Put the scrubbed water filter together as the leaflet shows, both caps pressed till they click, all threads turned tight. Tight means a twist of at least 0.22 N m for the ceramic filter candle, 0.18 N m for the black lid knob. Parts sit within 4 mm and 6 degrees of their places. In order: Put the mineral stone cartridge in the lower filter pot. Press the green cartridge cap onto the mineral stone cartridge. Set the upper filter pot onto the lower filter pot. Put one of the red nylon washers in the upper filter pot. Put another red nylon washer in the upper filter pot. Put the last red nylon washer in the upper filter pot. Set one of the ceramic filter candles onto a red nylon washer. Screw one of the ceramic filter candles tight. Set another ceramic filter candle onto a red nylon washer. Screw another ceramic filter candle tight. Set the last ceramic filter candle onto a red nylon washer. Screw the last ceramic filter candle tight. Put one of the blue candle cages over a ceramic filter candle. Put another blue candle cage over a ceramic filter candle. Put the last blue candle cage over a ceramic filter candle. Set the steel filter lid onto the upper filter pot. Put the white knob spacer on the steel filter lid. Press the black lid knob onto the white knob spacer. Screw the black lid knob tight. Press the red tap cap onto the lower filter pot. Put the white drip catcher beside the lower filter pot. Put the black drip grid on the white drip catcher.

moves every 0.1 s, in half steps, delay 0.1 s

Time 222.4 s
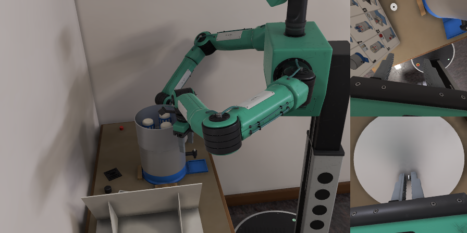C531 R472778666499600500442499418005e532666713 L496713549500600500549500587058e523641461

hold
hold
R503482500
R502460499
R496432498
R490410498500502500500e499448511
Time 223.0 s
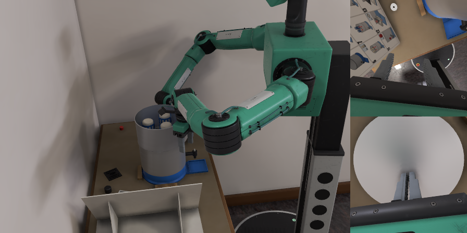C531 R472773666500600500442500418005e532662715 L496713550500600500549500587058e523641462

R485394497
R482390494500502500500
R481390495500502500500
R480388498
R483388498500502500500
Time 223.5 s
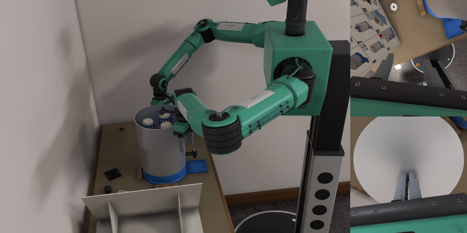C531 R468748665499600500441500419005e533650718 L496713549500600500549500587058e523641462

R485390497499504498500e499448498
R486388496e500446497
R489388496500502500500e504448499
R495388491500502500500e502454496
R499386483500504500500e501450492
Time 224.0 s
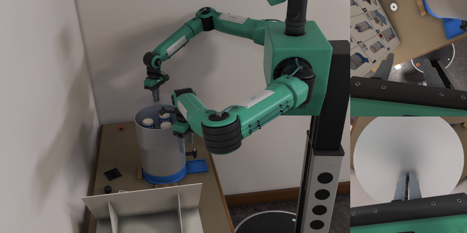C531 R463716664500600500439500421005e535632720 L496713550500600500549500587058e523641462

R507396468
R513408450500502500500
R524430428500502500500
R531454412500502500500
R536478400500502500500
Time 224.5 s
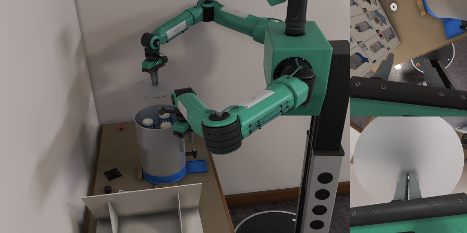C531 R466693652500600500437500422005e533622714 L496713550500600500549500587058e523641462

R535494395500502500500
R534508397500502500500e463494440
R531514396e463498437
R524518400e461506431
R516520409e464510431
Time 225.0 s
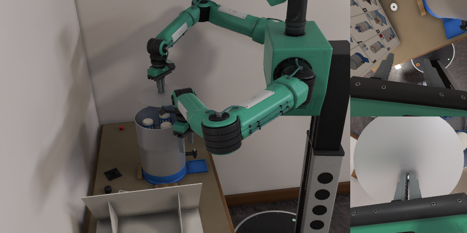C531 R474694624500600500436500423005e524620699 L496713549500600500549500587058e523641462

R505516431
R500510456
R499504480
hold
hold
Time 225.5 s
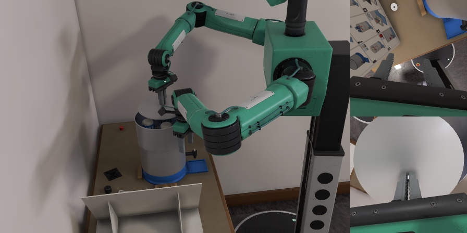C531 R475698610500600500436500423005e520622690 L496713549500600500549500587058e523641462

hold
hold
hold
R503496503
hold
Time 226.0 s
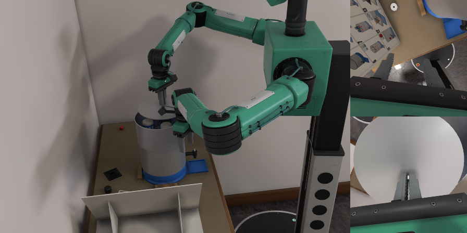C531 R475698610500600500436500423005e520622690 L496713549500600501549500587058e523641462

R504496505
hold
hold
hold
R498498488
R491500474
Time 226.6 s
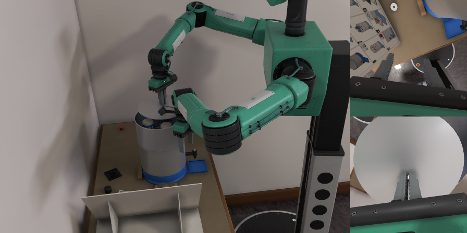C531 R475697611500600500436500423005e520621690 L496713549500600500549500587058e523641462

R487504462
R484506459
R488510466
R493514479
R499518493
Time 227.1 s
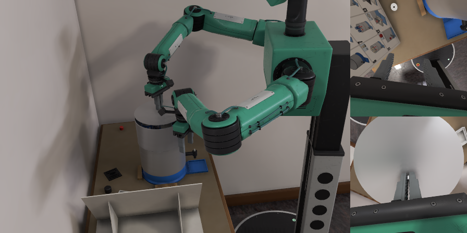C531 R471700601500600500436500423005e516624680 L496713549500600501549500587058e523641462

R503518500
R503512503
hold
hold
hold
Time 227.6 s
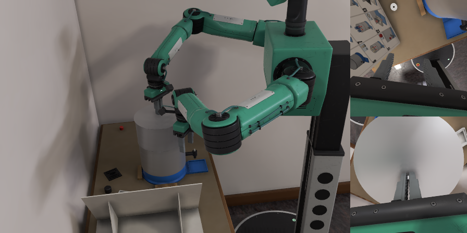C531 R471703600500600500436500423005e516626680 L496713549500600500550500587058e523641462

R503500500500500500513
hold
hold
hold
hold
hold
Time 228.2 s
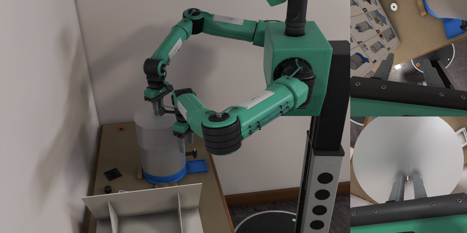C531 R471704600500600500436500423018e516626679 L496713549500600500549500587058e523641462

R503498503
hold
hold
R503498503
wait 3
R505486503 L492516499
R508472504 L476540496500498500486
R518464506 L460570492500494500500
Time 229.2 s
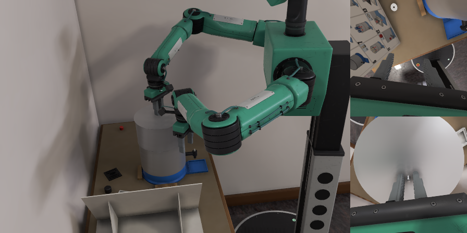C531 R471702600500600500436500423018e516625680 L495716549500600500549500587058e522643462

R533464509 L445590491500492500500
R561466514 L438602491500492500500
R588468521 L435606491500490503500e473542536
R608476527e527466548 L435608491500490503500
R620486528 L437606493500490503500
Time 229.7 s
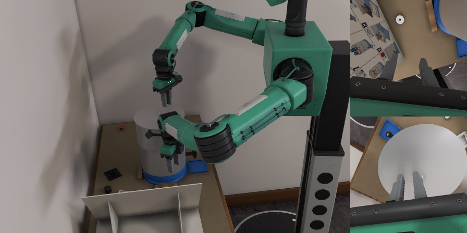C531 R485693604500600500436500423018e521617690 L479742546500600500542500591044e517654469

R622496528 L442608493500490503500
R622504528 L450606492500492503500
R621506530 L466586494498494501500
R621506530 L483558498
R620506528 L496528501501498502500
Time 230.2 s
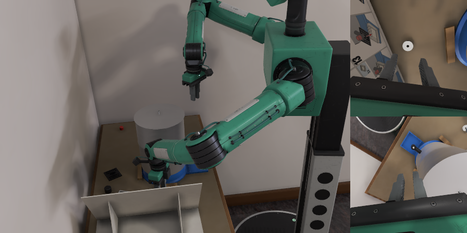C531 R517693611499600500436499423018e528612701 L466768544500600499536501593044e512667479

R614504528e517486520
R590502521
R560500515
R529502507
R510500502
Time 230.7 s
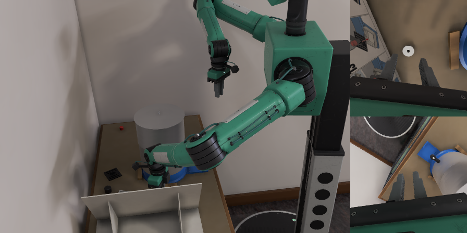C531 R539694617500600500436500423018e531609705 L465770544499600500535500594044e513667479

L501498502
hold
hold
hold
R504500499
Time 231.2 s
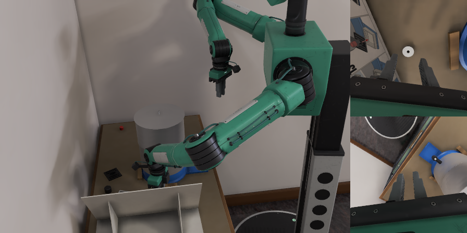C531 R540694617500600500436500423018e531609705 L465770544499600500535500594044e513667479

hold
hold
hold
L501522502
L500544500
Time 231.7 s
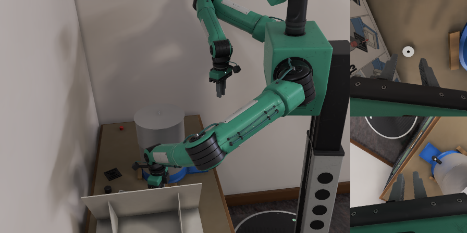C531 R540694617500600500436500423018e531609704 L465771544499600500535500594044e512668480

L501552502
L500546500
L503526500
hold
hold
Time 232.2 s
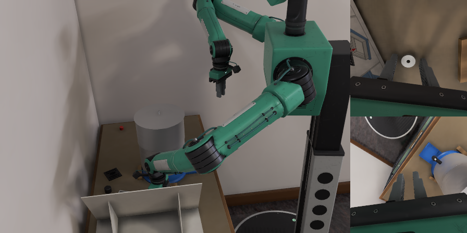C531 R540694617500600500436500423018e531609704 L465782544500600500535500594044e512674483

L501498502500500500460
L500498500500500500460
L501498502500500500468
hold
hold
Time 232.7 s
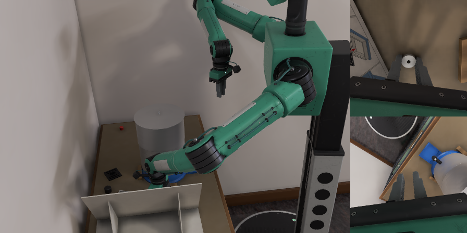C531 R540694617500600500436500423018e531609704 L465782544500600500535500594027e512674483

hold
L502476499
L503452500
L503418500498502501500
L505394503
L507378505500504500500e501436473
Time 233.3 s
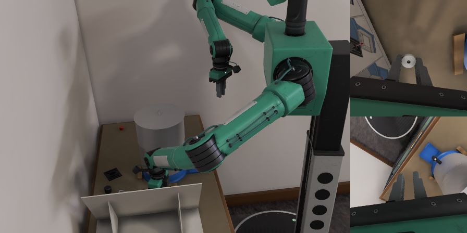C531 R540694617500600500436500423018e531609704 L465769544499600500536501593027e513666478

L509374508
L510374512500504500500
L511374517499504498500
L512376521499504498500
L512374527500504500500
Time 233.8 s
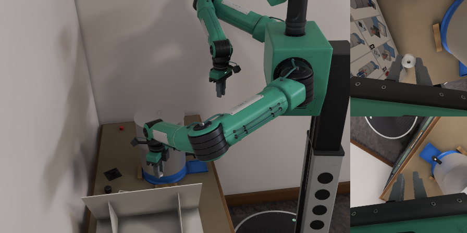C531 R540694617500600500436500423018e531609704 L467736547499600500539501592027e515650471

Re500504503 L512376534500504500500e494446508
L512380542499504498500e485448520
L508390556499504498500e477452535
L505398571e470454548
L505410587e463460565
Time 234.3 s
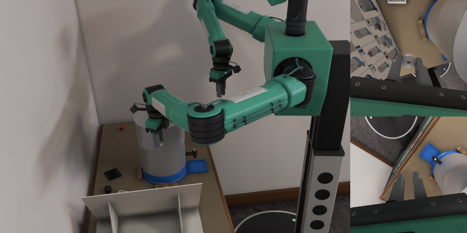C531 R540694616500600500436500423018e531609704 L470708556499600500542501591027e512639474

L502422600e459466579
L499444612e456474594
L499464618e458482600
L499488618e462492604
L498506611
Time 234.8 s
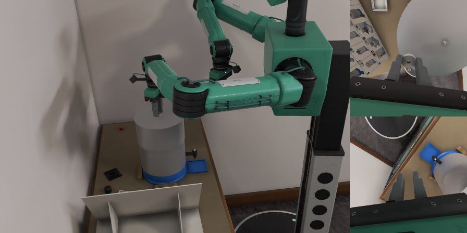C531 R540694617500600500436500423018e531609704 L469690583499600499543501590027e502630496

L500524578
L500530544
L503520516503500500500
L504506502
hold
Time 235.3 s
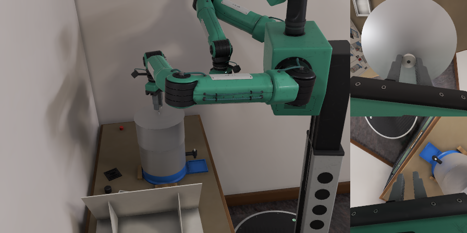C531 R540694617500600500436500423018e531609704 L469695601499600500543500590027e497632512

hold
L501508502
L501516502
L503522500
L502520499
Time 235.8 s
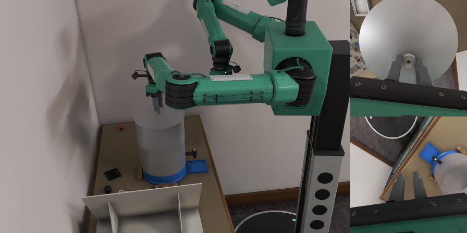C531 R540694617500600500436500423018e531609704 L469698601499600500543500590027e497634513

L503520497
L504518499
L503512500
hold
hold
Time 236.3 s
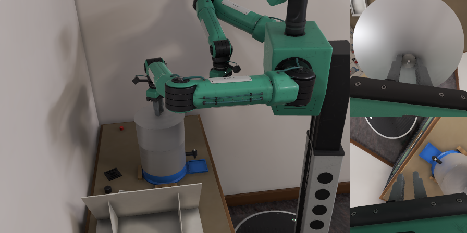C531 R540694617500600500436500423018e531609704 L469702601499600500543500590027e496636513

hold
L503498497500500500510
hold
hold
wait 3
L500482500
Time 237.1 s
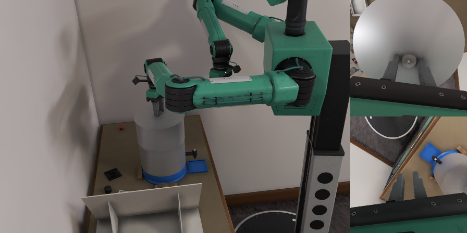C531 R540694617500600500436500423018e531609704 L469702601499600500543500590037e496636513

L496464495501500502500
L479454484502496506500
L457456470504494507513
L429468452505490512500
L406484437506486516500
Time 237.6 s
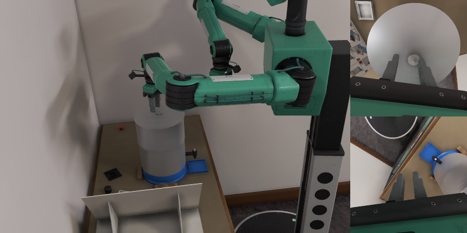C531 R540694617500600500436500423018e531609704 L462693597495600502540500592050e498632508

L396500431508486519500
L397508429507486521500e509508467
L400512430505486519500
L408508436504488517500
L429508449503490513500
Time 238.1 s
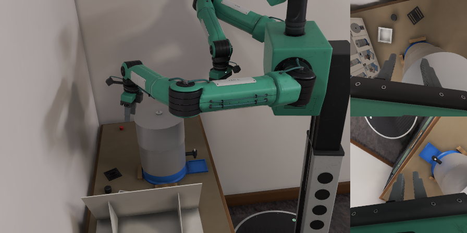C531 R540694617500600500436500423018e531609704 L434694578479598506527500596050e500635499

L453504466502494509500
L479502484
hold
hold
hold
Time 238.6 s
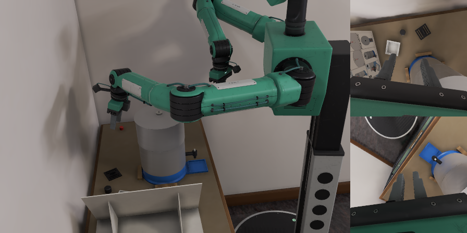C531 R540694617500600500436500423018e531609704 L425695572474596506524500597050e501636498

B500499501
B501492511
B502480528
B504468544
L502496509 B505461553
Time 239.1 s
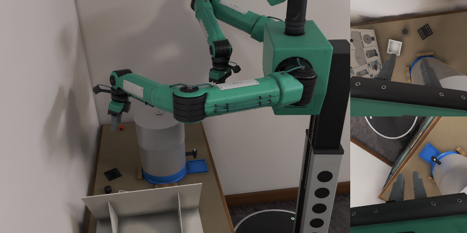C531 R539694617500600500440500420018e523609705 L427696566473596505518500598050e508636497

L502496509 B505461554
B504467546
B503479530
hold
hold
